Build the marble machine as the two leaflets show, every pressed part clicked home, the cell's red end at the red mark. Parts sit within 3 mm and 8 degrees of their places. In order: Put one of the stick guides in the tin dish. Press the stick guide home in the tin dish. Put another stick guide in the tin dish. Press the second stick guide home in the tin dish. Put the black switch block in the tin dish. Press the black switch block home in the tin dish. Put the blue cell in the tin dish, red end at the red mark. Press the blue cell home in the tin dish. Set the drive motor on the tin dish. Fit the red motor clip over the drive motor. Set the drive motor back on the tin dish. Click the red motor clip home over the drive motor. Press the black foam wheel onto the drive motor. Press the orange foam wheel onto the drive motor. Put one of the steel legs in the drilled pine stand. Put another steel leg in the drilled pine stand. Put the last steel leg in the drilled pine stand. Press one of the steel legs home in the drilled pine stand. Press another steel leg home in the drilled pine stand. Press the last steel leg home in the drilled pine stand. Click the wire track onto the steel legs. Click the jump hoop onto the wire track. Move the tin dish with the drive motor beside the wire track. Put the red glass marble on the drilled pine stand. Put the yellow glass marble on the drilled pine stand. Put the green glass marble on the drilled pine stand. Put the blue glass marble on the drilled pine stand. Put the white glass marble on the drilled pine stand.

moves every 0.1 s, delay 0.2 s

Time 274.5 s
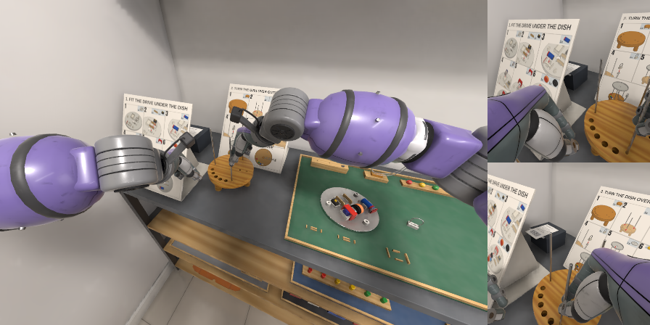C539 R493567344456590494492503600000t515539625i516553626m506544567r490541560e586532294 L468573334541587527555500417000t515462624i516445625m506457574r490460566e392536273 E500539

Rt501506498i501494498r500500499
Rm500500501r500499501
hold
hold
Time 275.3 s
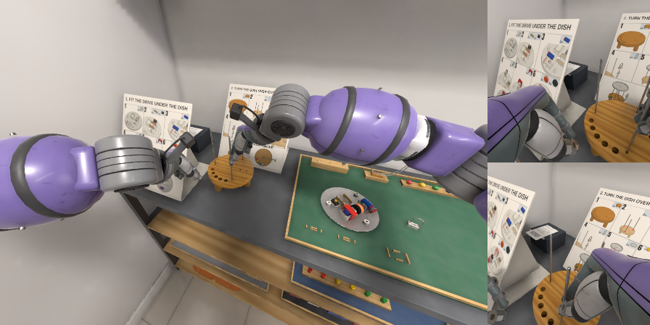C539 R493566344456590495492502600000t515538625i517551626m506544567r490541560e586531294 L468573334541587527555500417000t515462624i516445625m506457574r490460566e392536273 E500539

R500502500
R500503500
R500503500
R500502500
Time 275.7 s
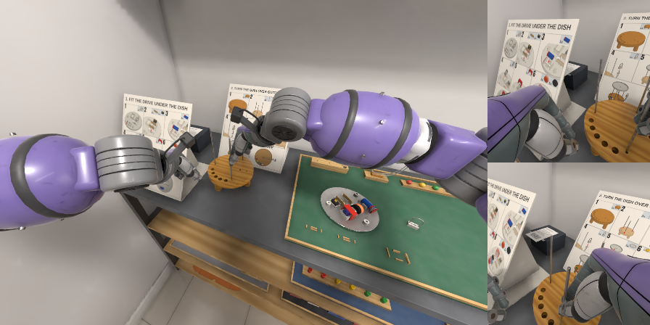C539 R493566344455589497492500600000t515538625i517551626m506544567r490541560e587532293 L468573334541587527555500417000t515462624i516445625m506457574r490460566e392536273 E500539

R500502500
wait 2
R500500500
R500498500t501509497
R500496500t501510497i501495499
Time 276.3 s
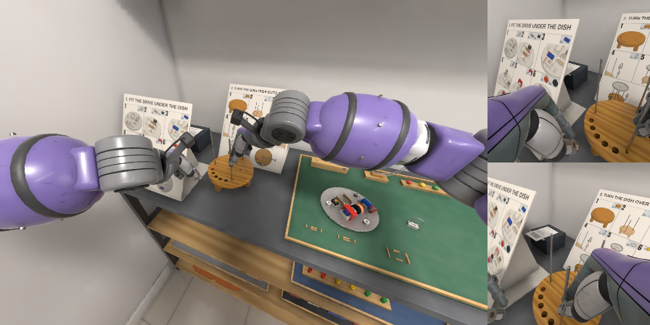C539 R493567344455589497492500600000t515537625i517551625m506544567r490541560e587533293 L468573334541587527555500417000t515462624i516445625m506457574r490460566e392536273 E500539

R500495500t501508498i501496499
hold
hold
hold
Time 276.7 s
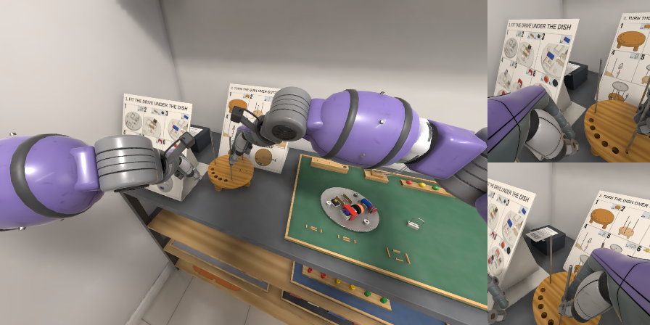C539 R493565344456590497492500600000t515539625i517553626m506544567r490541560e587532293 L468573334541587527555500417000t515462624i516445625m506457574r490460566e392536273 E500539

R500501499502500499500
R500502498503500498500
R500503499
R499503499
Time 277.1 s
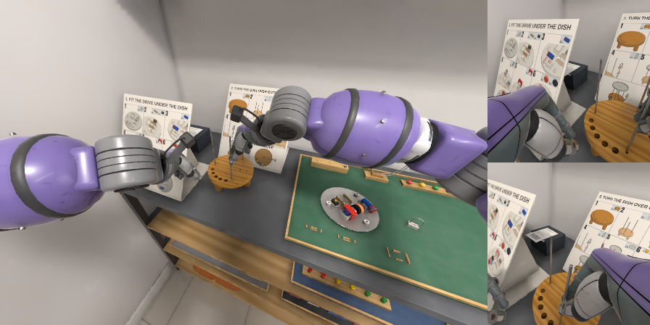C539 R493566343457590499492498600000t515539625i517553626m506544567r490541560e587532293 L468573334541587527555500417000t515462624i516445625m506457574r490460566e392536273 E500539

R500503500
R500502500
R500502500
hold
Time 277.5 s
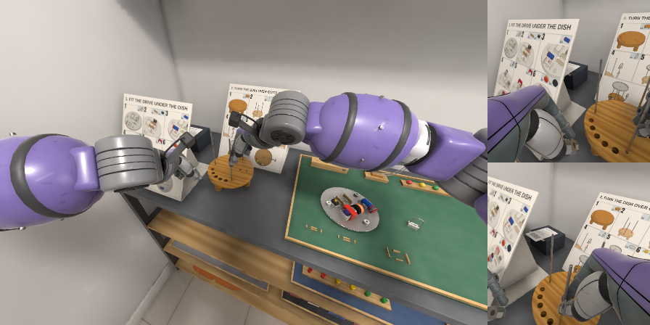C539 R493567343457590499492497600000t515539625i517553626m506544567r490541560e587533293 L468573334541587527555500417000t515462624i516445625m506457574r490460566e392536273 E500539

R500501500
hold
hold
hold
R500502500
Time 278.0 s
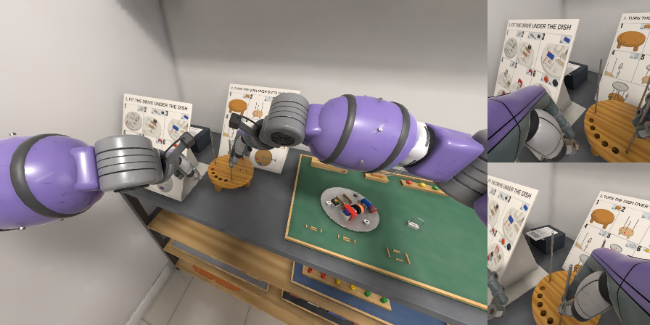C539 R493568343457590499492497600000t515539625i517553626m506544567r490541560e587533293 L468573334541587527555500417000t515462624i516445625m506457574r490460566e392536273 E500539

R500504500
R500504500
R500503500t500505499i500496499
Rt500502500i500499500
Rt500499500i500501500
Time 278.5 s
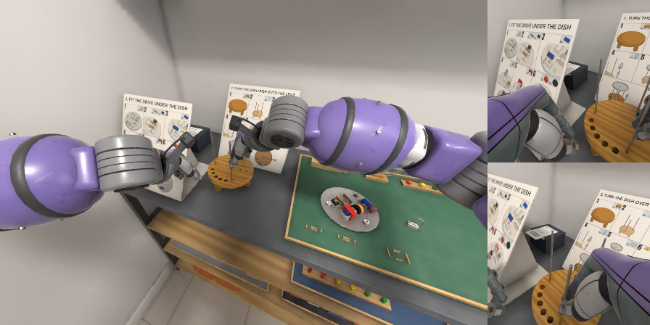C539 R493569343457590499492497600000t515538625i517553626m506544567r490541560e587534293 L468573334541587527555500417000t515462624i516445625m506457574r490460566e392536273 E500539

hold
Rt500498499i500502500
Rt500498499i499504500
Rt500495500i499509500m500500501r500500501
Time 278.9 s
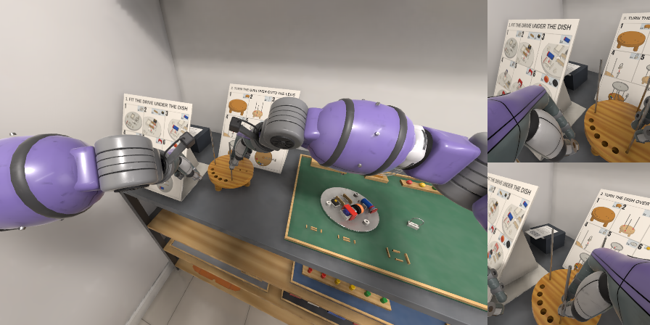C539 R493569343457590499492497600000t515536625i517553626m506544567r490541560e587534293 L468573334541587527555500417000t515462624i516445625m506457574r490460566e392536273 E500539

Rt500492499i498516499m500499504r500499503
Rt500495500i499511498m500499505r500499504
Rt500499499i499504499m500500502r500499504
Rt500501500m500500502r500500503
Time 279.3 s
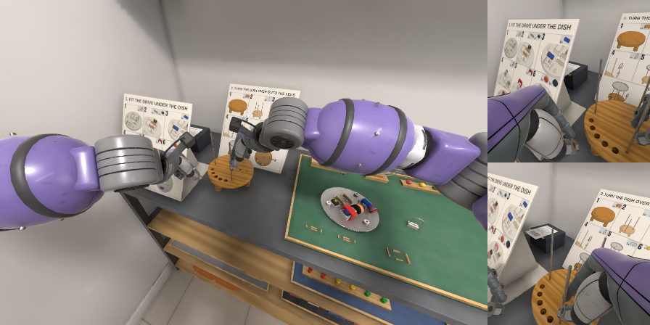C539 R493569343457590499492497600010t515530624i515565625m507543571r490540563e587534293 L468573334541587527555500417000t515462624i516445625m506457574r490460566e392536273 E500539

Rm500500502
hold
Ri500499500
hold
R501500500 L500500500501501500500
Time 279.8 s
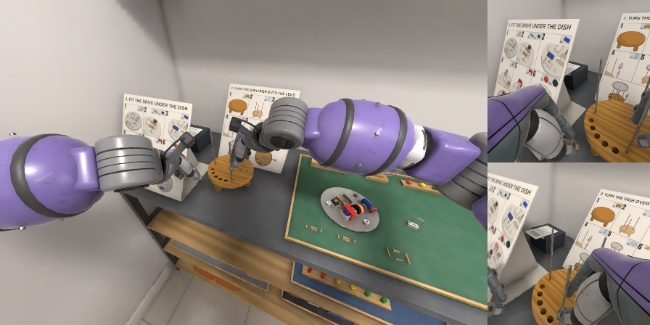C539 R493569343457590499492497600008t515531624i515564625m507543574r490540566e587534293 L468573334541587527555500417000t515462624i516445625m506457574r490460566e392536273 E500539

R502496500e503494499 L500499501503505502500
R504490500 L500499502506511504500
R508483500 L501499503511518507500
R510478500 L501500504515525509500
R510470500 L501500505516528510500
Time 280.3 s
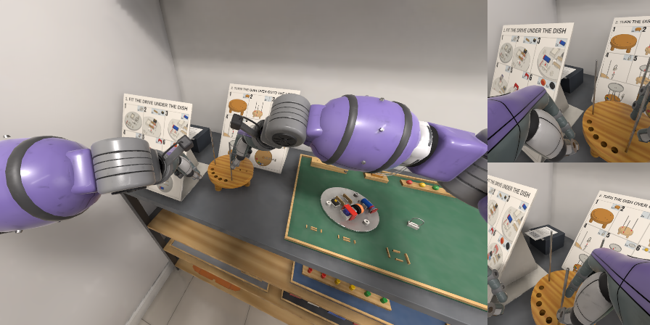C539 R495565343457590499492497600008t515530624i515563625m507543574r490540566e588531292 L469573335541587529541511409000t515462624i516445625m506457574r490460566e389537270 E500539

R508463501500499499500 L501500506517530510500
R502463504500496497500 L501500505518530510500
R494467508501492494500e487476506 L500500505518531510500e491494483
R482481515503485489500 L500501506517530510500e494491490
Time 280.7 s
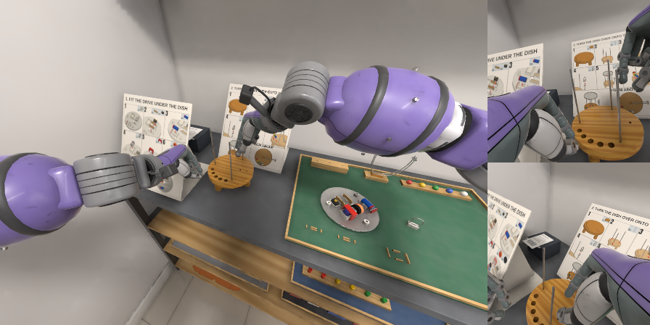C539 R498550344459591498490497599008t515531624i515563625m507543574r490540566e589524292 L469573338540585533495538408000t515462624i516445625m506457574r490460566e383537260 E500539

R473492521504478484500 L501501507517530510500e497489497
R467496525504474481500 L502502507517529510500e502483506
R466495525505474481500 L504502508515525508500
R470496521505477483500 L508503511511517506500
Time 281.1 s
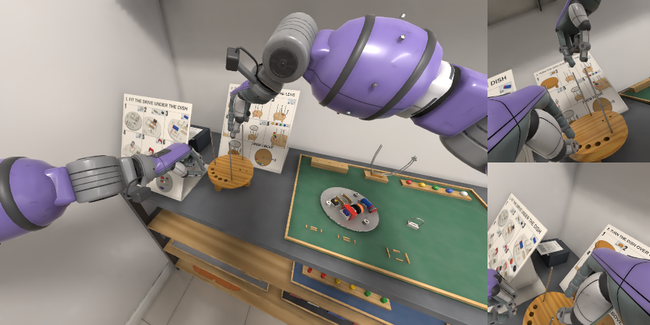C539 R490545351477597494465498594008t515531624i515563625m507543574r490540566e573516298 L470573340542584535455553428000t515462624i516445625m506457574r490460566e382531259 E500539

R477499516504482487500 L513505514505508503500
R487505509503490493500 L518507515501503501500
R495511504502496497500 L520507516
R499509502 L520506516
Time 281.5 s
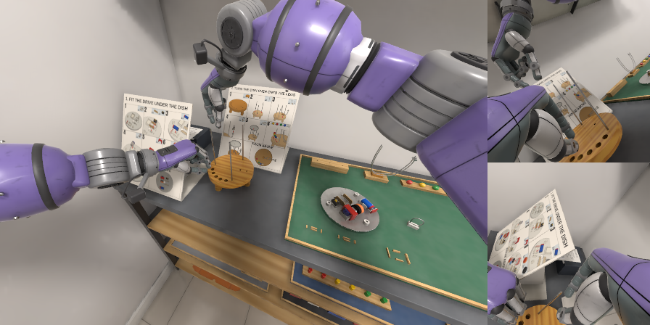C539 R479545359502600496438504578008t515531624i515563625m507543574r490540566e554513301 L475575346544582537437557447000t515462624i516445625m506457574r490460566e387528268 E500539

R499503500 L518506515
L514505512
L509503508
L504501504
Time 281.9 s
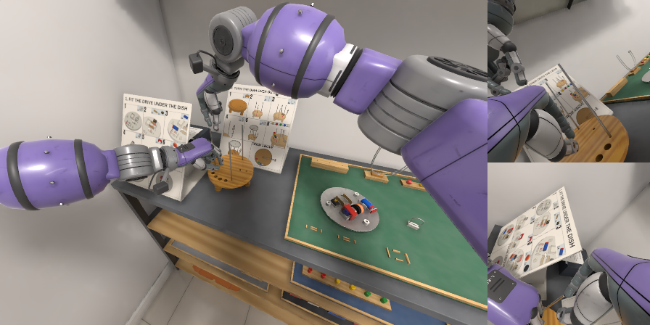C539 R479547359502600497437504578008t515531624i515563625m507543574r490540566e554514302 L483578352544582537437557447000t515462624i516445625m506457574r490460566e393532276 E500539

hold
L500500500
hold
hold
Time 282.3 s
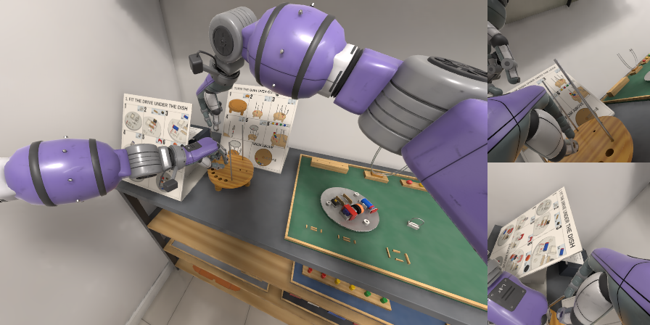C539 R479547359502600497437504578008t515531624i515563625m507543574r490540566e554514302 L484578353544582537437557447000t515462624i516445625m506457574r490460566e394533277 E500539

R501501499 L500504500
R501502497 L500509500
L500509500
L500507500
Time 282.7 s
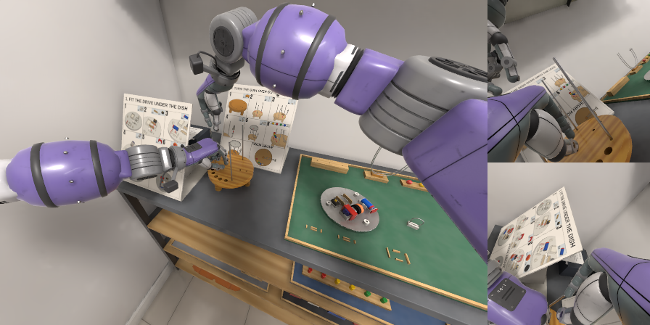C539 R479548359502600497437504578008t515531624i515563625m507543574r490540566e555514302 L484581353544582537437557447000t515462624i516445625m506457574r490460566e394534277 E500539

R500500500 L500506500
R500502500 L500505500
R500506500 L500505500
R500509500 L500506501t500503501
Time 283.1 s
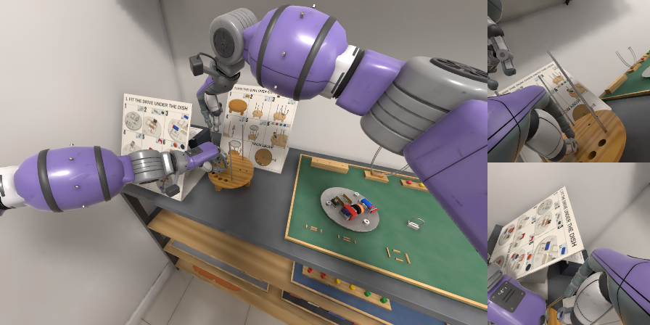C539 R479548359502600497437504578008t515531624i515563625m507543574r490540566e555515302 L484583353544582537437557447000t515460623i516445625m506457574r490460566e394537277 E500539

R500510501 L500506501t500505502
R501510501 L500506501
R501509501i499504501 L501506501t500508502
Ri499505502 L501506501t500509502
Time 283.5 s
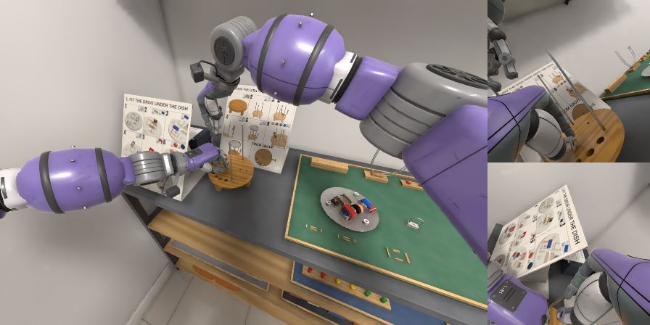C539 R479551358502600497437503578006t515531624i516559624m507543574r490540566e556517302 L484583353544582537437558448000t515457623i516444625m506457574r490460566e394537277 E500539

R501499502i499506502 Lt500511503
R501494502i499507502 Lt500512503
R500490502i499507502 Lt500513504
R501489502i499507501 Lt500513504
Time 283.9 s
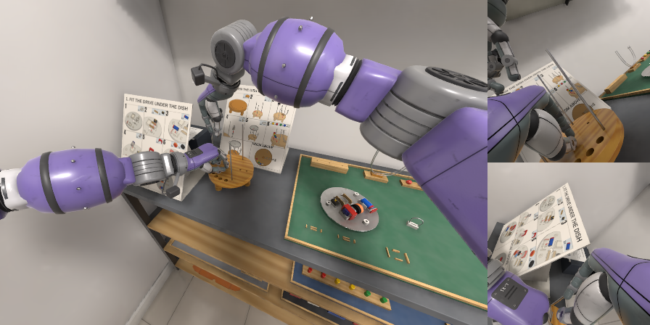C539 R479550358502600497437504578007t515531624i516561625m507544574r490540566e556516302 L484583353544582537437558448000t515458623i516444625m506457574r490460566e394537277 E500539

R507488504 Lt500514504
R516487506i500500499 Lt500515503
R537490512i500497499e523494496 Lt500516503
R555497518
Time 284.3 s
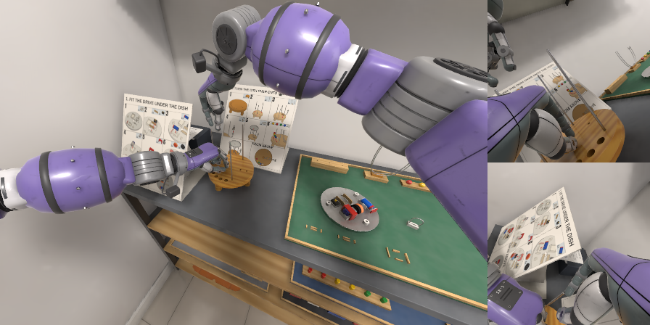C539 R482545360502600497437504578009t515531624i515566626m507544574r490540566e557514302 L484583353544582537437558448000t515458623i516444625m506457574r490460566e394537277 E500539

R551505516i500498500 Lt500517504
R532511510 Lt500518504
R514509506 Lt500518504
Lt500518504
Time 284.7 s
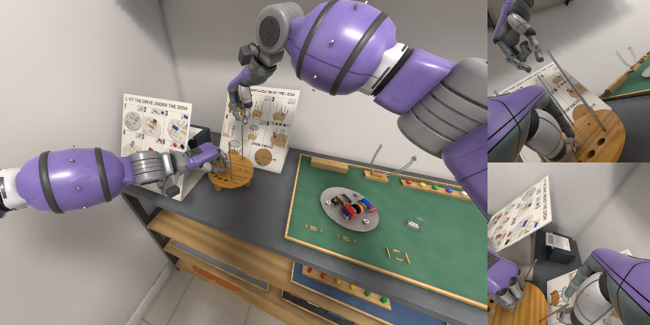C539 R501546365502600497437504578008t515531624i515563626m507544574r490540566e569516300 L484583353544582537437558448000t515459623i516444625m506457574r490460566e394537276 E500539

Lt500519504
hold
Lt500520504
R500502502
R500505503 Lt500521504
R499508503
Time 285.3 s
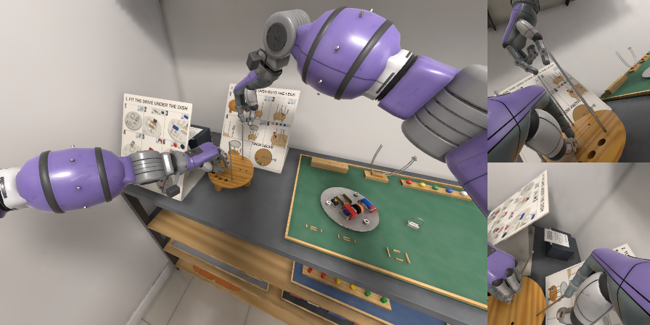C539 R503547366502600497437504578008t515531624i515563626m507544574r490540566e569516300 L485582353544581538437558448000t515460624i516444625m506457574r490460566e394537277 E500539

R499510502
R500510501 Lt500522503
R500513500
hold
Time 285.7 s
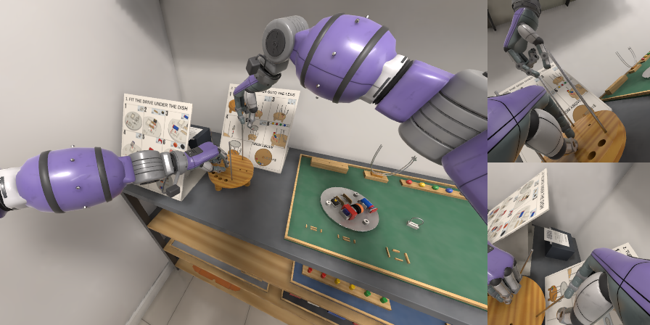C539 R502549367502600498437503578007t515531624i516561625m507544574r490540566e569518300 L485582354544581538437558448000t515460624i516444625m506457574r490460566e394537277 E500539

Ri499503501
R500498500
R500492499i500499500
R500489500
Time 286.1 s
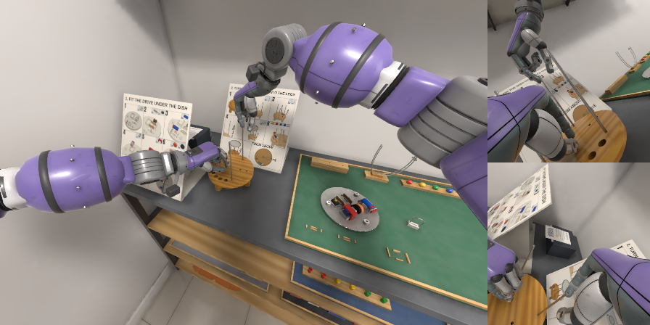C539 R503551367502600497437504578009t515531624i515565626m507544574r490540566e570519300 L485582353544581537437558448000t515461624i516444625m506457574r490460566e394537276 E500539

R500489500i500498499 Lt500522503
R499488497i500497499
R497487492
R492491478e509492496 Lt500522504
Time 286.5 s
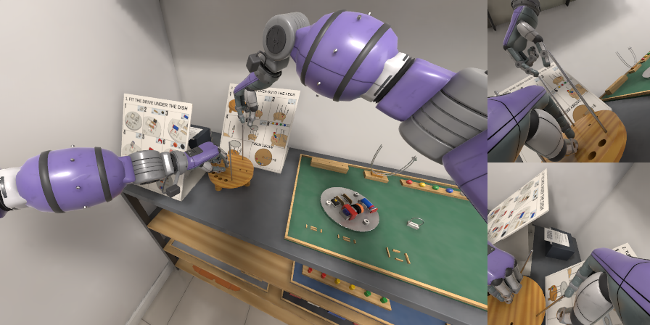C539 R502546366502600497437504578008t515531624i515563625m507544574r490540566e569517300 L485582354544581538437558448000t515461623i516444625m506457574r490460566e394537277 E500539

R487496462e517492493
R485500453e517493493
R485502452
R489507465i500501500
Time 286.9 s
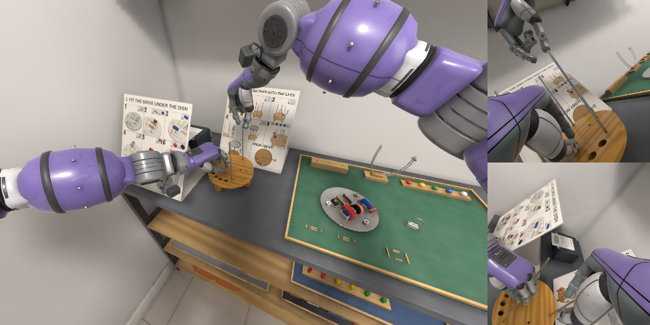C539 R497544349502600498437503578008t515531624i515562625m507544574r490540566e575513297 L485582354544581538437558448000t515461624i516444625m506457574r490460566e394537277 E500539

R493510480
R497509491
hold
hold
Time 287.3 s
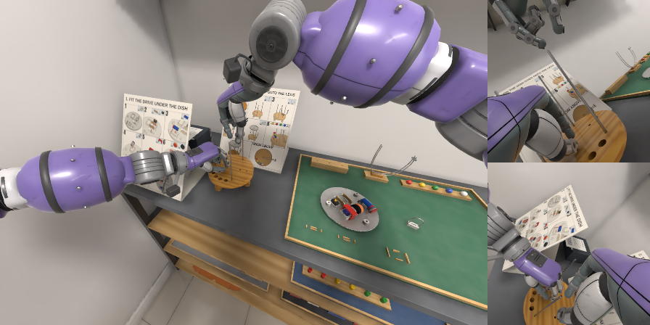C539 R494547340502600497437504578008t515531624i515563625m507544574r490540566e577514297 L485582354544581538437558448000t515461624i516444625m506457574r490460566e394537277 E500539

hold
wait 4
R499503501
R499505501
R500508501
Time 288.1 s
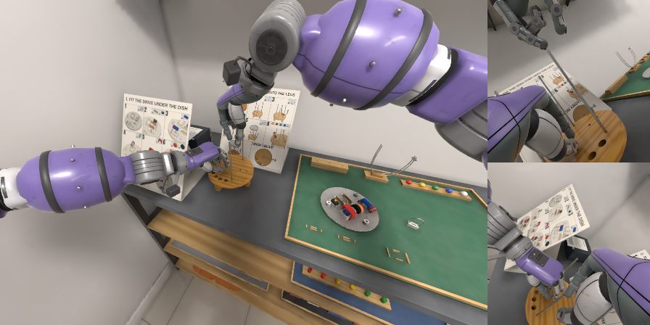C539 R494548340502600497437504578008t515531624i515563625m507544574r490540566e577514297 L485582354544581538437558448000t515461624i516444625m506457574r490460566e394537277 E500539

R500509501
R500511500
R501513501
R501512501i499504502
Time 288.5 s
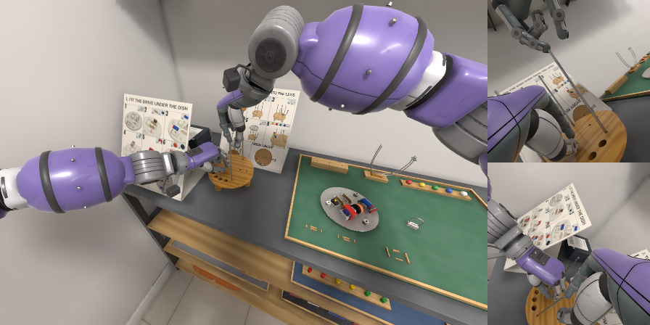C539 R494549341502600498437503578006t515531624i516559624m507544574r490540566e578516297 L485582354544581538437558448000t516461624i516444625m506457574r490460566e394537277 E500539

Ri499506503
R501505502i498509503
R502501502i498511503 Lt498521503
R501497501i498510503
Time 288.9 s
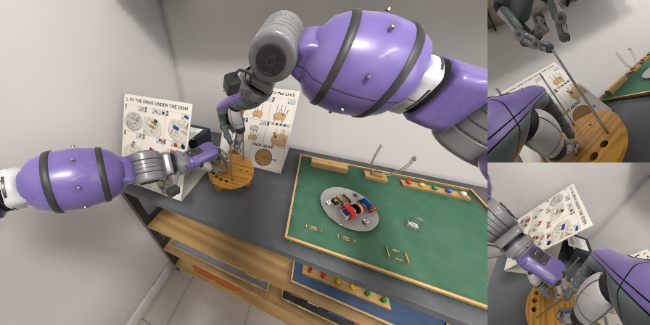C539 R494549341501600498437503578005t515531624i516558624m507544574r490540566e578516297 L485582354545581538437558448000t516461624i516444625m506457574r490460566e394537277 E500539

R500494502i499507502
R495490507
R488487516i500497499
R474491533i501496498 Lt499521504
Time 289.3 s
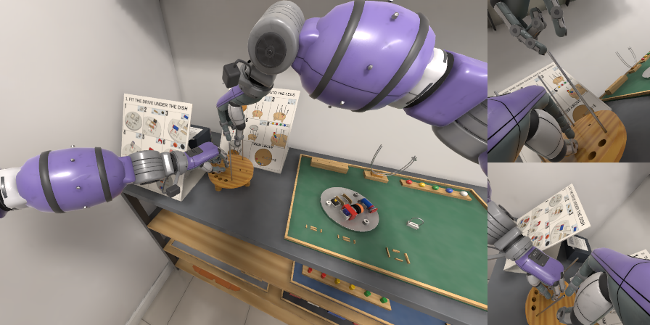C539 R493546342502600497437504578010t515531624i515568627m507544574r490540566e576514297 L485582354544581538437558448000t515461624i516444625m506457574r490460566e394537277 E500539

R463498546i501496499e446495512
R467507540
R480511525
R492509513
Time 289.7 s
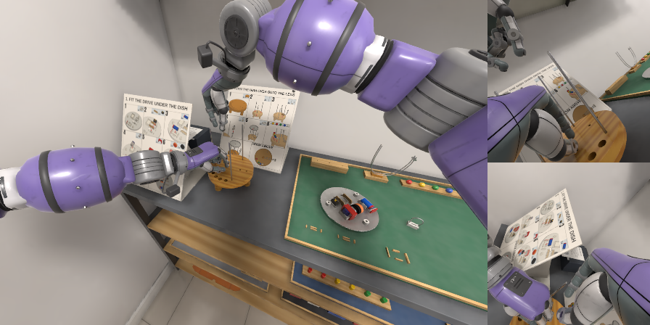C539 R480545358503600496437505578008t515531624i516563626m507544574r490540566e557513301 L485582353545581537437558448000t516460624i516444625m506457574r490460566e395537277 E500539

hold
R500501501501500500500
hold
hold
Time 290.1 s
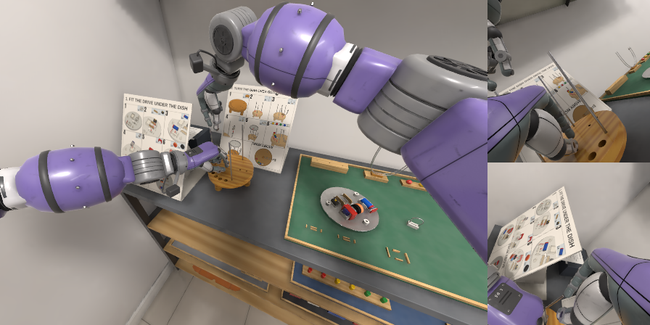C539 R479547360503600497437504578008t515531624i516563626m507544574r490540566e554514302 L485582353544581538437558448000t515461624i516444625m506457574r490460566e394537277 E500539

R500502501
R500504501
R500508501 Lt499521503
R500511501
R500512501
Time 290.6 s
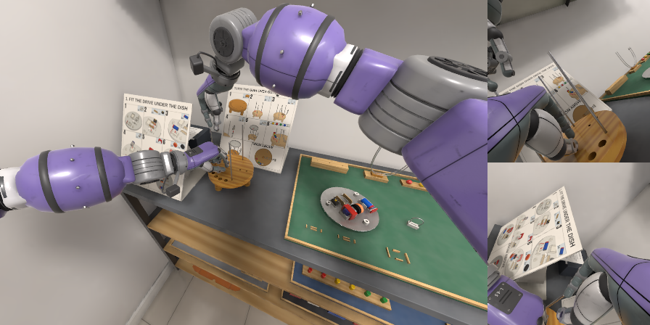C539 R479548360503600497437504578008t515531624i516563626m507544574r490540566e554515302 L485582353545581538437558448000t515461624i516444625m506457574r490460566e394537277 E500539

R500515500
R500515500i499502500
R500513499 Lt500521503
R500508499i499502501
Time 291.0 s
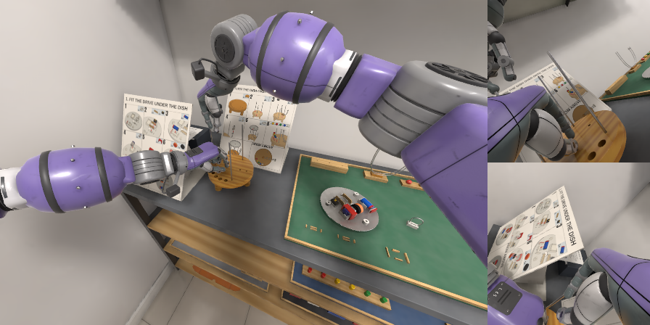C539 R478549360501600499437502578007t515531624i515561625m507544574r490540566e555516302 L485582354544581538437558448000t515461624i516444625m506457574r490460566e394537277 E500539

R500502499i499502501
R500498500i499502501 Lt500522503
R501494500
R508488502
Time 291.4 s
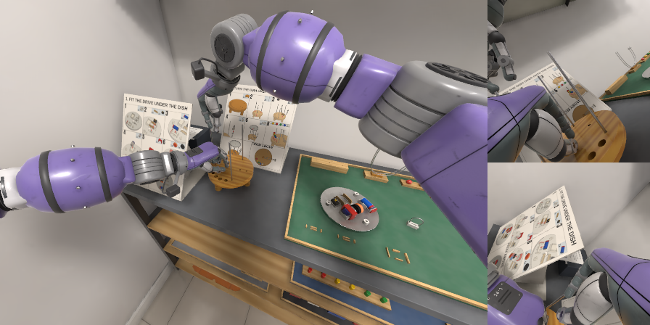C539 R479548360502600498437503578008t515531624i515563625m507544574r490540566e554515302 L485582353544581537437558448000t515461624i516444625m506457574r490460566e394537277 E500539

R518486506i500499500
R539491512e524497497 Lt500521504
R555499516e536503495
R549507514e532506495
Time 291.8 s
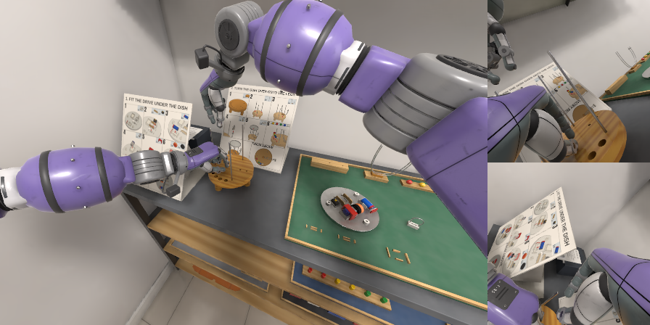C539 R488544362503600497437504578008t515531624i515563626m507544574r490540566e560514301 L485582354545581537437558448000t515461623i516444625m506457574r490460566e395537277 E500539

R530512508
R513508504
hold
hold
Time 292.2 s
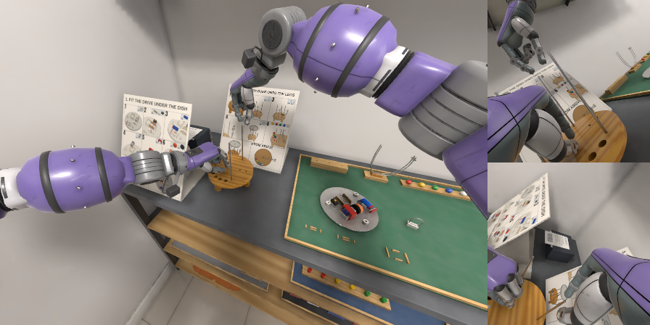C539 R503547366502600497437504578008t515531624i515563626m507544574r490540566e569516300 L485583354544581538437558448000t516461623i516444625m506457574r490460566e394537277 E500539

hold
R499503500 Lt500520504
R499506500
R500509501
R500511501
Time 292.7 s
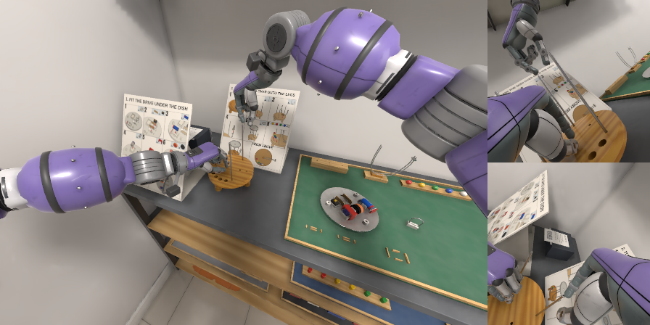C539 R502548366503600497437504578008t515531624i515563626m507544574r490540566e570517300 L485583354544581538437558448000t516461624i516444625m506457574r490460566e394537277 E500539

R501513500 Lt499521503
R501516500
R501516500i500501500
R501515500
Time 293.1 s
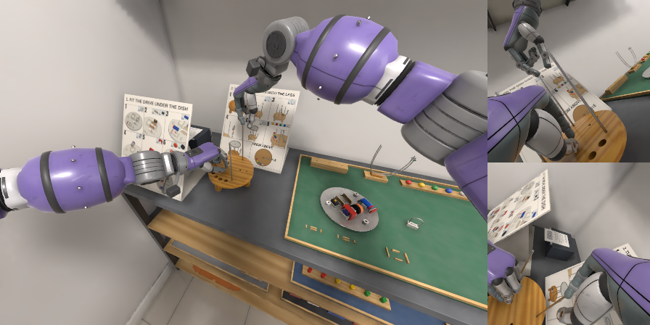C539 R502549366501600499437502578007t515531624i515562625m507544574r490540566e571518300 L485583354544581538437558448000t515461624i516444625m506457574r490460566e394538277 E500539

R501510500
R501504500i500502501
R501499500
R501496500
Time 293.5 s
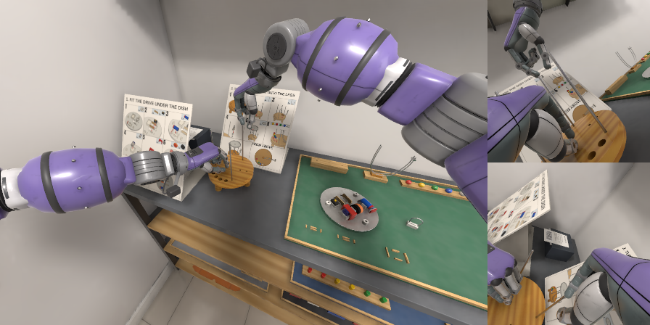C539 R502549366502600498437502578008t515531624i515562625m507544574r490540566e570518300 L485583354544581538437558448000t515461623i516444625m506457574r490460566e394537277 E500539

R500496500i499501501
Ri499500500 Lt500521504
Ri500499500
R500500501
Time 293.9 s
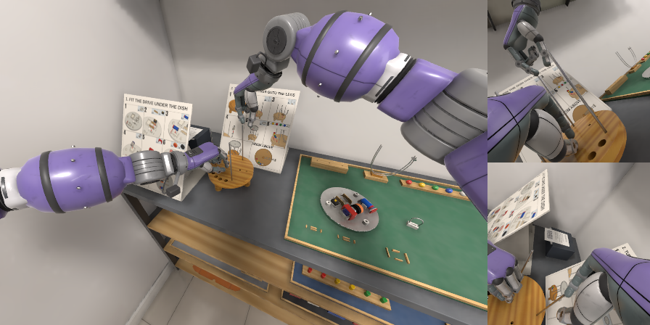C539 R503548366503600497437504578008t515531624i515564626m507544574r490540566e570517300 L485583354544581538437558448000t515461624i516444625m506457574r490460566e394537277 E500539

R501499501
R503493501500501500500
R510488501500502500500
R526494500500506500500
R543505499500511501500e536501488
